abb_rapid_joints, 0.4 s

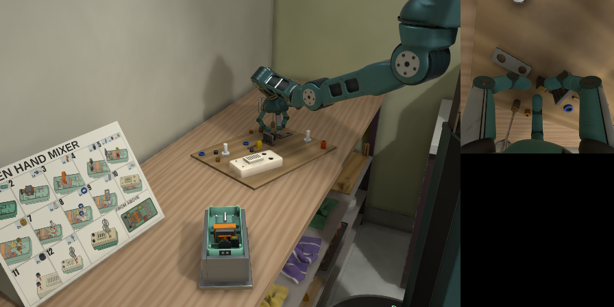R joints 51 56 40 -40 -93 -95, 380 -488 39, 0 0 -100, 76 65 0, 26, tips 0 -21 136, 19 11 136, -19 11 136. Torso joints 627. Base. Camera 511 1020 702, 2 -89 -45, -100 -2 -1
MoveAbsJ [51.3,55.8,40.0,-40.1,-93.3,-94.8], vmax, fine, tool0;
g_MoveTo 26.4;
Set_thumb [0.0,-21.1,136.5];
Set_index [18.7,10.8,136.4];
Set_middle [-18.9,10.9,136.1];
Set_torso [626.5];
Set_base [0.0,0.0,0.0];

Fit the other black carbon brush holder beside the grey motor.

MoveAbsJ [51.2,55.6,39.3,-40.1,-92.6,-94.2], vmax, fine, tool0;
g_MoveTo 10.0;
Set_thumb [0.0,-12.7,136.5];
Set_index [10.6,5.5,136.6];
Set_middle [-10.1,6.1,136.4];
